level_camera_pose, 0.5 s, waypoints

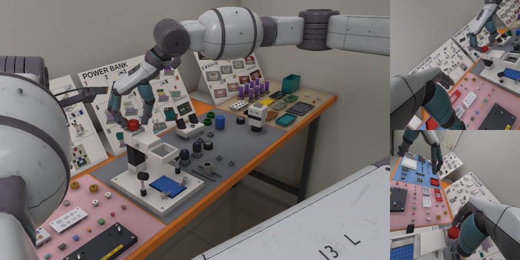R -180 417 852, -2 100 1, -99 -2 -17, 36, tips 21 30 153, 30 86 154, 6 86 155. L -297 384 565, 0 100 0, 48 0 -88, 119, tips 22 14 152, 30 -130 154, 6 -130 154. Base. Camera 608, -1 47 88, 100 2 0
R455604463498600501401498483036t500500500i500500500m500500500 L426596391500600500548500412119t500500500i500500500m500500500 B500500500

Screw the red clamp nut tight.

R455605463499600500438499421036
